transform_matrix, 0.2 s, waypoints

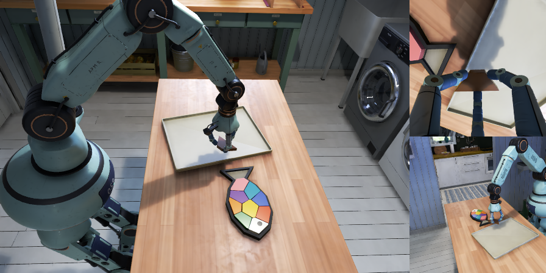R 462 151 874, 0 1 -100, -21 98 1, 41, tips 0 -29 146, 25 14 146, -25 14 146. Base. Camera 356 -583 1604, 3 73 -69, 100 -2 3
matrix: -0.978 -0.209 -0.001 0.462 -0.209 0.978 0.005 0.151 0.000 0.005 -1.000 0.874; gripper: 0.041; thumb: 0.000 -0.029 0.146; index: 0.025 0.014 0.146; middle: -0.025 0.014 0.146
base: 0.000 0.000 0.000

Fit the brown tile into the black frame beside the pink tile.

matrix: -0.827 -0.562 0.000 0.484 -0.562 0.827 0.002 0.111 -0.001 0.001 -1.000 0.871; gripper: 0.026; thumb: 0.000 -0.021 0.144; index: 0.015 0.009 0.143; middle: -0.015 0.008 0.142
